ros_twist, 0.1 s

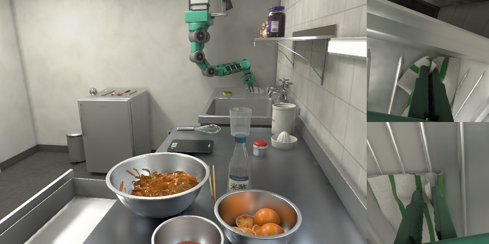R 460 31 910, 25 1 -97, -97 -3 -25, 16. L 453 260 913, 25 1 -97, 97 4 25, 3. Base. Camera 332 -2599 1360, -19 94 -27, 98 19 -3

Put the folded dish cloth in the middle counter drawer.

right_twist: {linear: {x: -0.035, y: -0.010, z: 0.074}, angular: {x: -0.01, y: 0.43, z: -0.09}}
right_gripper: {position: 0.030}
left_twist: {linear: {x: 0.000, y: 0.000, z: 0.000}, angular: {x: 0.00, y: 0.00, z: 0.00}}
left_gripper: {position: 0.006}
cmd_vel: {linear: {x: 0.000, y: 0.000}, angular: {z: 0.00}}
